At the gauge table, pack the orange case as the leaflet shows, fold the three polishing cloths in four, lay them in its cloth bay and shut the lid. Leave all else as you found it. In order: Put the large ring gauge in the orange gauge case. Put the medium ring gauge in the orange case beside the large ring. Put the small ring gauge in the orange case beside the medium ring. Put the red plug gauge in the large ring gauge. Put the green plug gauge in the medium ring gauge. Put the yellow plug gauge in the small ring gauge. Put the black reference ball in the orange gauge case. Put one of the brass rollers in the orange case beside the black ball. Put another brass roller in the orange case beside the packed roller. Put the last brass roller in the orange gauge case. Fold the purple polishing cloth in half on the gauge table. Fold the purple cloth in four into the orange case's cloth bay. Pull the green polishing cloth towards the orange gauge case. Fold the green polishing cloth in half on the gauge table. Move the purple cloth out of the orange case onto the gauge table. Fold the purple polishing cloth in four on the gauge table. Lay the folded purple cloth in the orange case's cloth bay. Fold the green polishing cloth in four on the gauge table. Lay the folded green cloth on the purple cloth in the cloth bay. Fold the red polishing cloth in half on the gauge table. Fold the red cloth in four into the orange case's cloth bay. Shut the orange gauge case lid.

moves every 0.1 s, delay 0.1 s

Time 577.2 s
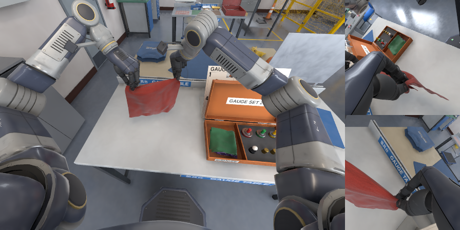C552 R502579368500600500461500592000t512539625i519551626m508548624r490543556l478542551e577557310 L456578349500600500410500543000t513459624i520447626m506453624r490457556l478458551e397554304 E505552

hold
hold
hold
R502505499 L500505498
R502510499 L500511498
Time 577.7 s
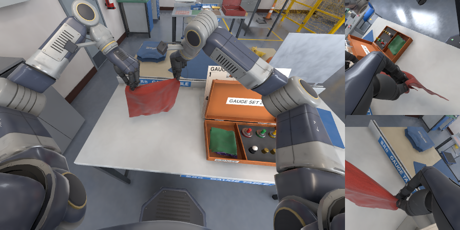C552 R502579368500600500461500592000t512539625i519551626m508548624r490543556l478542551e577557310 L456578349500600500410500543000t513459624i520447626m506453624r490457556l478458551e397554304 E505552

R502515499 L500515498501500500500
R502518498 L500518498
R502519497 L501519497
R502518497 L501519496
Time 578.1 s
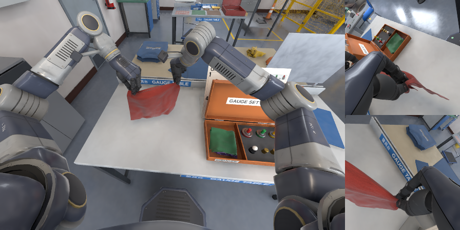C552 R502586368500600500461500592000t512539625i519551626m508548624r490543556l478542551e578561309 L456585349500600500410500543000t513459624i520447626m506453624r490457556l478458551e396558303 E505552

R503517495 L501518494e497508497
R504516493 L502517493
R505516490e509509495 L503516490
R506515488e511508494 L504516488
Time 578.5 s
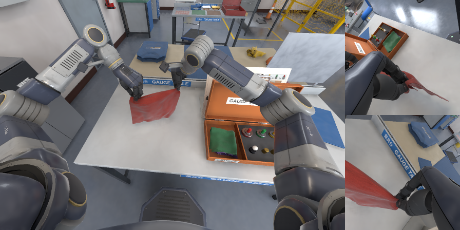C552 R503593366500600500461500592000t512539625i519551626m508548624r490543556l478542551e580565308 L457593347500600500410500543000t513459624i520447626m506453624r490457556l478458551e394562302 E505552

R506515487 L505515487
R507514487 L505515486
R506514487 L505515486
R506514487 L505515486
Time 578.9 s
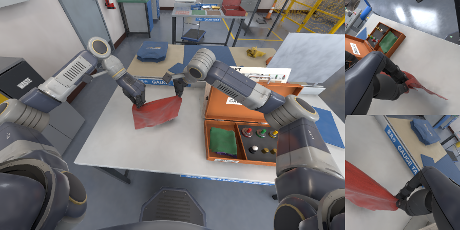C552 R505600361500600500461500592000t512539625i519551626m508548624r490543556l478542551e585569306 L459599342500600500410500543000t513459624i520447626m506453624r490457556l478458551e392567299 E505552

R506514487 L505515487
R507514487 L505514486
R506514487 L505514486e496507493
R506513487 L505513486
